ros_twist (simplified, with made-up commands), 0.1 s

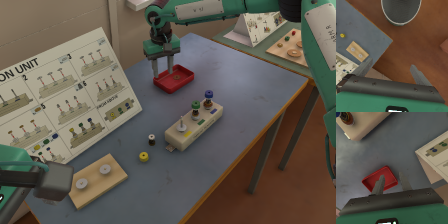R 542 -691 107, 0 -1 -100, 80 60 0, 42. L 537 -40 306, 0 0 -100, 0 100 0, 110. Base. Camera 326 34 636, 20 -70 -69, -97 -24 -3

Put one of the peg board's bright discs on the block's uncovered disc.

right_twist: {linear: {x: 0.043, y: 0.219, z: -0.001}, angular: {x: 0.06, y: 0.01, z: 0.39}}
right_gripper: {position: 0.042}
left_twist: {linear: {x: 0.000, y: 0.000, z: 0.000}, angular: {x: 0.00, y: 0.00, z: 0.00}}
left_gripper: {position: 0.110}
cmd_vel: {linear: {x: 0.000, y: 0.000}, angular: {z: 0.00}}
